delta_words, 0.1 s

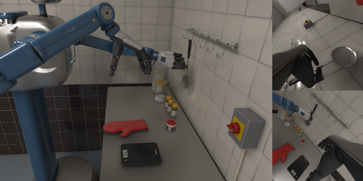R -28 300 874, -1 100 -1, 93 2 37, 136, tips 21 -16 175, 30 149 177, 6 149 178, -18 150 173, -40 147 146. L 346 391 1292, 97 14 21, -22 1 98, 1, tips 28 -50 156, 27 -81 157, 10 -64 91, -14 -61 80, -31 -59 73. Camera 804, 1 42 91, 100 -2 0

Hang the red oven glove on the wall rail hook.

R left 6 down 56 away 6 tipaway 1 ccw 9t500500500i500500500m500500500r500500500l500500500 L left 1 up 1 open 14t497510499i498489499m499500508r500503509l501503508
